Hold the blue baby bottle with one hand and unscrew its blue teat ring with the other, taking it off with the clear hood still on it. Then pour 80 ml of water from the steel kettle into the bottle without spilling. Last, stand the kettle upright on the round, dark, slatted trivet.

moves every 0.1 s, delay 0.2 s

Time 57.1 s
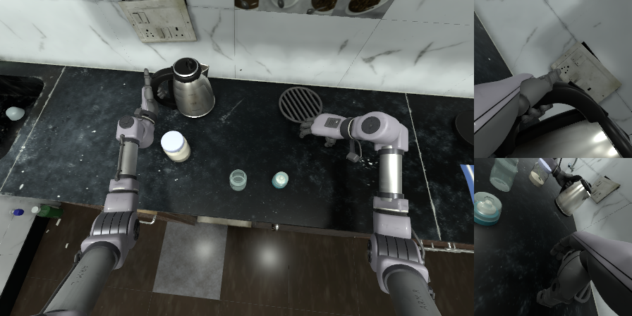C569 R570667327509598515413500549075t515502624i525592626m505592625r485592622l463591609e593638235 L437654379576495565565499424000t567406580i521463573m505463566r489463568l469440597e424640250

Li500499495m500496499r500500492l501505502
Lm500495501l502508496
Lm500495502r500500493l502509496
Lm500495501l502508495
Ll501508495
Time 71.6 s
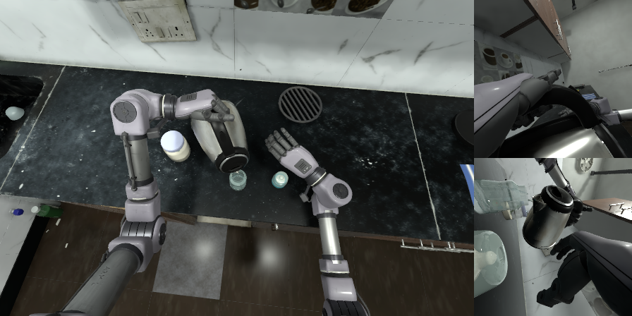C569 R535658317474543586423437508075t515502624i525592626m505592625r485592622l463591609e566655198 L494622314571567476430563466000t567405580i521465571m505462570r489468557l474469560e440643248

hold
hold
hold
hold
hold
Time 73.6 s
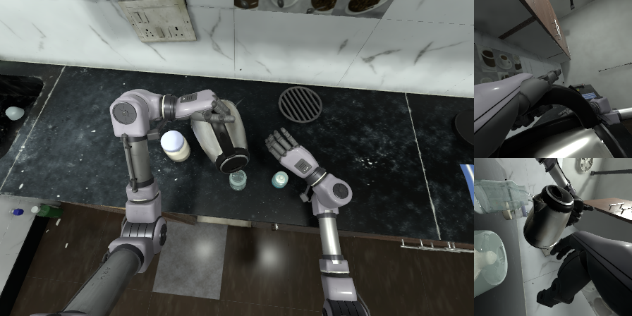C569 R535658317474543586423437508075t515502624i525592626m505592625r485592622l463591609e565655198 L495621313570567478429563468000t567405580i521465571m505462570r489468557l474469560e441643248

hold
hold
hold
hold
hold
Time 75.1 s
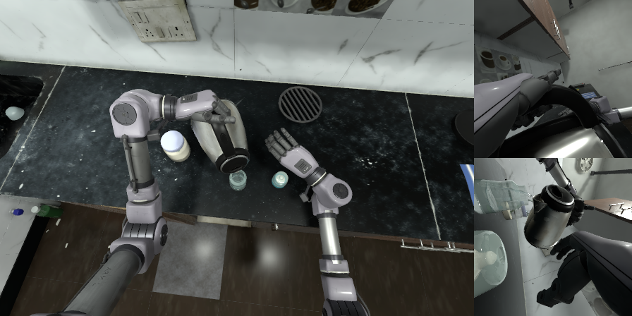C569 R535658317474543586423437508075t515502624i525592626m505592625r485592622l463591609e566655197 L495621313570568478429563468000t567405580i521465571m505462570r489468557l474469560e441644248

hold
hold
hold
hold
hold
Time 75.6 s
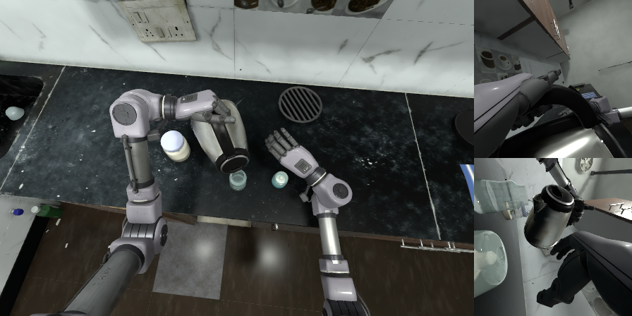C569 R535658317474543586423437508075t515502624i525592626m505592625r485592622l463591609e566655197 L495621313570568478429563468000t567405580i521465571m505462570r489468557l474469560e441644248

hold
hold
hold
hold
L498498503500500500500
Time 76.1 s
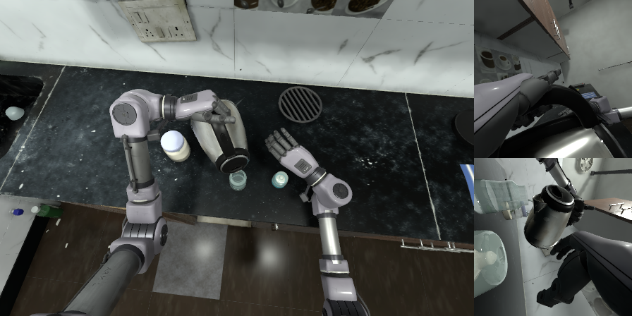C569 R535658317474543586423437508075t515502624i525592626m505592625r485592622l463591609e566655197 L495621313570568478429563468000t567405580i521465571m505462570r489468557l474469560e441644248

L497499505498500499500
L496500509495500499500
L494500512493501498500
L493499516491500497500
L492498518490500496500
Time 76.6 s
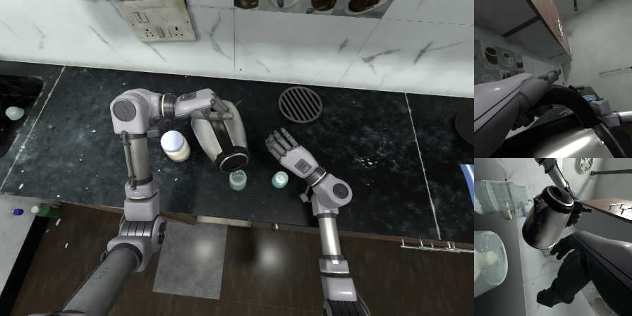C569 R535658317474543586423437508075t515502624i525592626m505592625r485592622l463591609e566655198 L494622315572564473431563464000t567405580i521465571m505462570r489468557l474469560e440643249

L492498518490500496500
L492497518489499496500
L492495518489499496500
L492495518489500496500
L493494518489500496500
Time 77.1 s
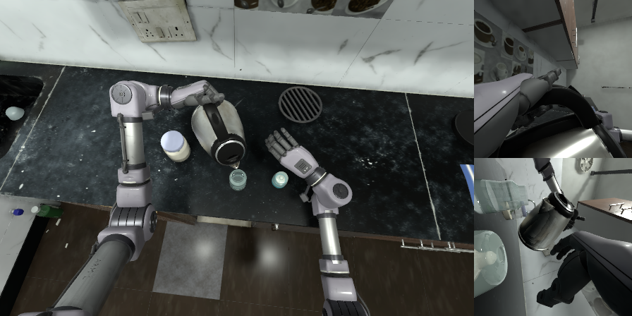C569 R535658317474543586423437508075t515502624i525592626m505592625r485592622l463591609e565655197 L490621323577550461436560451000t567405580i521465571m505462570r489468557l474469560e435638255

L494494517489500496500
L493495517489500496500
L493495517488499496500
L493494516488499496500
L493494516488500496500
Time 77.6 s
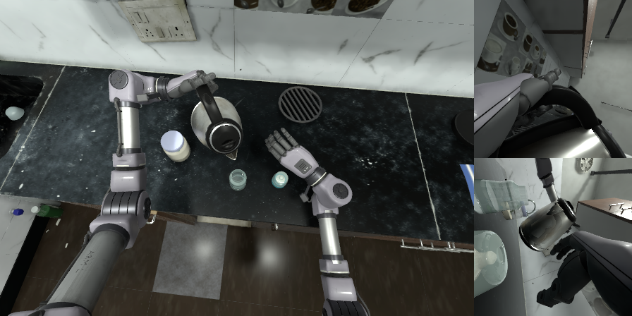C569 R535658317474543586423437508075t515502624i525592626m505592625r485592622l463591609e565655197 L487619332581533451442553438000t567405580i521465571m505462570r489468556l474469560e433632262

L494495516488500496500
L494494517488500496500
L493495516488499496500
L492495515488499495500
L490496515489497495500
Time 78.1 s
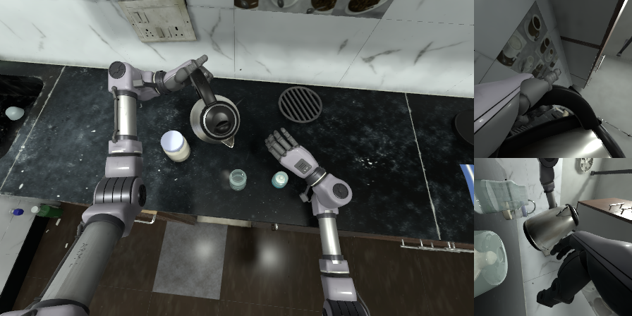C569 R535658317474543586423437508075t515502624i525592626m505592625r485592622l463591609e565655197 L483616341583514446446542427000t567405580i521465571m505462570r489468556l474469560e431625269

L487496514491495496500
L483498513493492496500
L481499512494490496500
L480500511494488495500
L480499511495488495500
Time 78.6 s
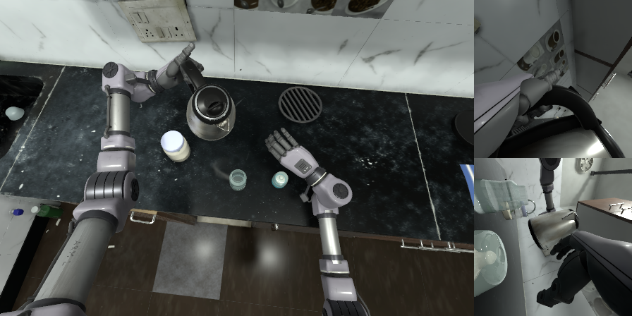C569 R535658317474543586423437508075t515502624i525592626m505592625r485592622l463591609e565655197 L476615348588498453457535417000t567405580i521465571m505462570r489468556l474469560e428621271

L480499511495488495500
L479499512494488495500
L480500511494488495500
L481499511495488495500
L481499511495488495500
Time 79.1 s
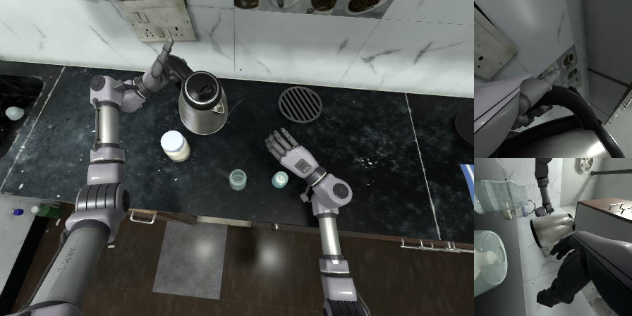C569 R535658317474543586423437508075t515502624i525592626m505592625r485592622l463591609e566655198 L465615355596487475479531407000t567405580i521465571m505462570r489468556l474469560e421626265

L480499511494488495500
L480499511494488494500
L480499511495488494500
L481499511495489494500
L481499511494488494500
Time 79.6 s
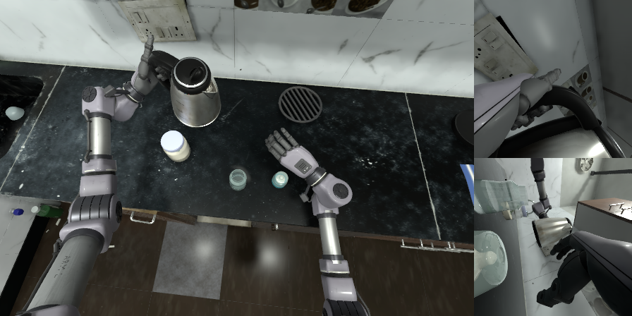C569 R535658317474543586423437508075t515502624i525592626m505592625r485592622l463591609e566655198 L454615361598478498503524403000t567405580i521465571m505462570r489468556l474469560e416630259

L481498512494488494500
L481499511495488494500
L483498511495489494500
L486498509495491495500
L490498507497493496500
